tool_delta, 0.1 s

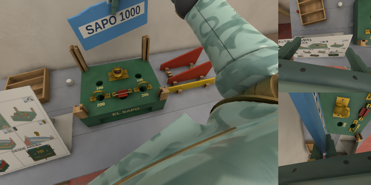R -109 179 540, -30 95 -10, 56 9 -82, 9. L -431 136 164, -23 90 37, 97 25 1, 110. Base. Head -34 54. Camera 568, 0 81 58, 100 0 0

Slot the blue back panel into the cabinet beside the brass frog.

R487486508503493526491 L500500500 B500500500 E500500
